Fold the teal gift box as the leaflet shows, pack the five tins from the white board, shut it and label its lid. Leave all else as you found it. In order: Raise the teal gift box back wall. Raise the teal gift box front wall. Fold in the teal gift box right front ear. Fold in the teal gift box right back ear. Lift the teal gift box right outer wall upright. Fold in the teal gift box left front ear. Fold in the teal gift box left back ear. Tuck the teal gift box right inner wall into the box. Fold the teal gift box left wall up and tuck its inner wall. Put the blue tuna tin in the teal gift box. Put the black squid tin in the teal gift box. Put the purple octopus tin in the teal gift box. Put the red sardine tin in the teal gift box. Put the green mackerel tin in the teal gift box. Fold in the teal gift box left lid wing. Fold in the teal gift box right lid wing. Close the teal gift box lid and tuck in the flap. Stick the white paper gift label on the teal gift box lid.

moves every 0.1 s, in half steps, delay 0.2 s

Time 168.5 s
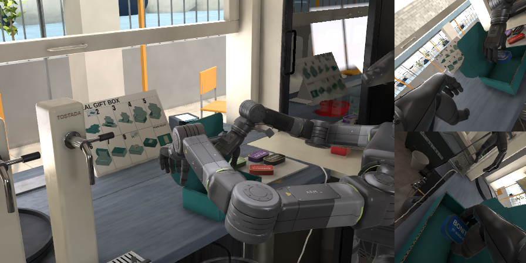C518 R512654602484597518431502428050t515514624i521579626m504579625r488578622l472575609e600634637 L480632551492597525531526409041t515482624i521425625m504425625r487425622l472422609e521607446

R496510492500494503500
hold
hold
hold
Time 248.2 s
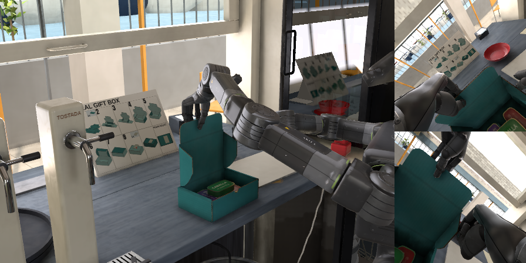C518 R526636630461583539442444559000t521544581i517547624m506544574r490540566l478539560e616630648 L495615617495600505556507417000t515460624i521448626m503450624r487452621l473451610e531587520

R459498478509500509500e466502483
R459498485509500509500
R457500494510500510500i500499500
R459500502510500507500
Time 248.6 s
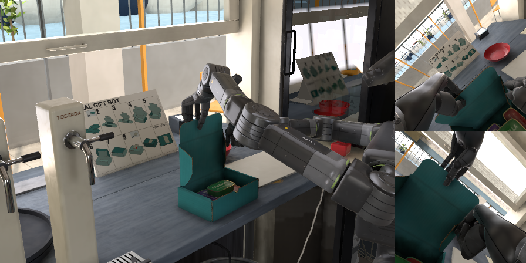C518 R518636627456579543445438556000t521544580i518544623m506544574r490540566l478539560e610630645 L495615617495600505556507417000t515460624i521448626m503450624r487452621l473451610e531587520

R459500510508500506500i500501500 Lt501466482i498526487r501503499
R465498514i499504501
R479498509i499503501
R499498502i499507502
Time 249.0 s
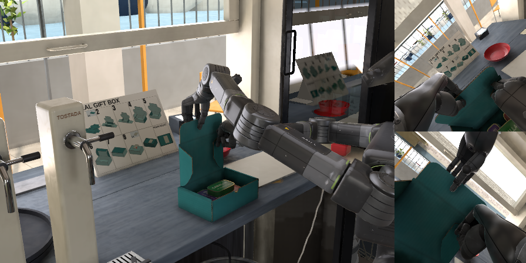C518 R510636628453575547447433553000t521543581i518542622m506543574r490540566l478539560e606631642 L494615617495600505556507418000t515460624i521447626m503450624r488452621l473451610e531587520

R527498490495500496500i498508503
R551496487492500494500
R565496495490500490500i499505502e535492523
R570496509488498489500i499504501e549486531
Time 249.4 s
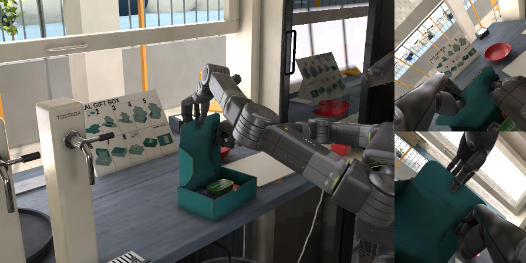C518 R514636627455577545446436554000t521544580i517547624m506543574r490540566l478539560e608631643 L494615617495600506556508418000t515460624i521447626m503450624r488453621l473451610e531587520

R574492524486494485500e564488534
R579492535486488482500i500501500e584488541
R582490540485480479500i500499500e604482543
R587488540485472479500i501497499
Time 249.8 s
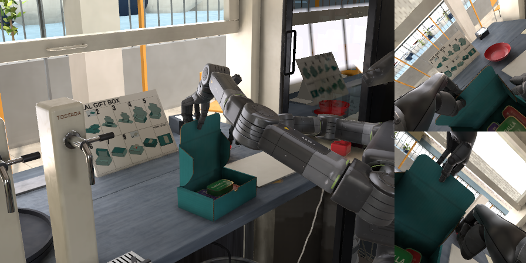C518 R528635631460584537438446557000t521544580i517550625m506543574r490540566l478539560e620629650 L494615617495600505556507418000t515460624i521447626m503450624r488453621l473451610e531587520

R587482540484468481500
R577486533486472482500
R548490520491484489500i500499500
Ri499501500
